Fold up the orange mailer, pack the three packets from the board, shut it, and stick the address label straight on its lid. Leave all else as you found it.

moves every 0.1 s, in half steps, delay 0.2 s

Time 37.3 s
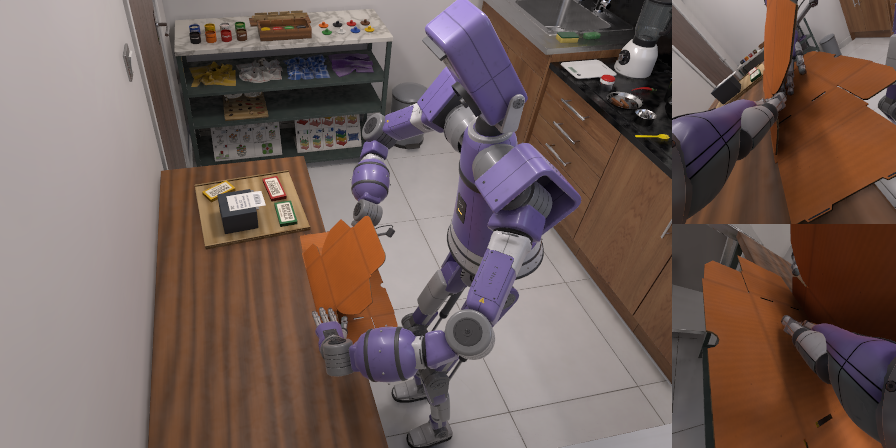C542 R515803518494599490453489413029t556604574i527642598m504655600r482643599e538730612 L501796454497598518520519404031t555396574i527355596m504346601r483355597e571725416

Ri498499502 L431476487504496501500i502497493
Ri499500501 L438488483508492503500i501498496
Rr499497503 L450498473509486504500i500499499
Ri499500500r499498502 L478506455504480501500i498501504e491494502
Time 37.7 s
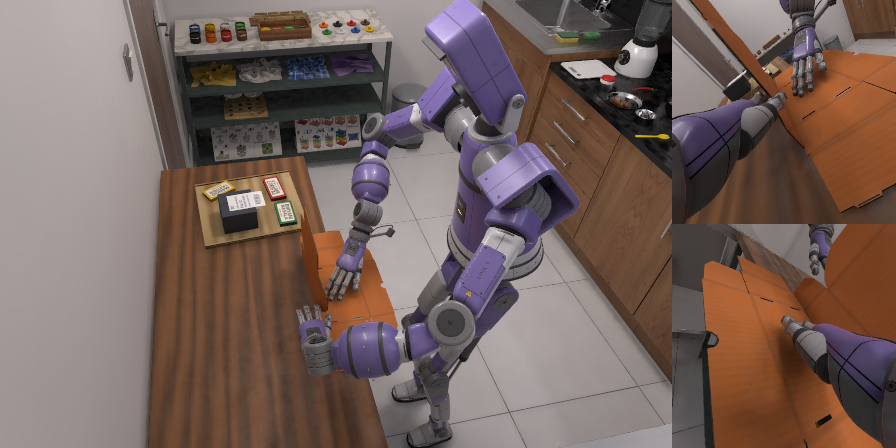C542 R515803518494599490453488413029t556604574i527642598m504654601r482643599e538730612 L489790452497598520521520404032t555396574i530353590m504346601r483355597e561724421

R501516506 L507508438496476499500i497503507e528492467
R496504499 L532498425488482498500i497503506
R493490493 L543482418487492496500i498502504
R493476493i501500500m500485513r500499501 L547474419485500495500i499502503
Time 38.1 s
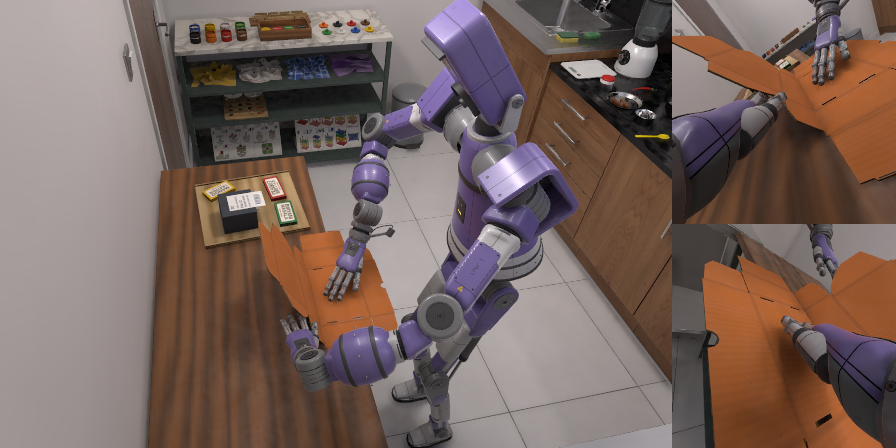C542 R515803518494599490453488413030t556604574i526643598m505655601r482644599e538730612 L484791443493597522533523408032t555396574i529353591m504346601r483355597e558723422

R500466502507500495500i501501499m499486512r500502498 L551470422483500493500
R521462532502498498500r501503497 L562460448479500492500
R539464554498496500500m499499501 L569450476479500492500
R533476545498498502500m500512489 L552464495485500493500
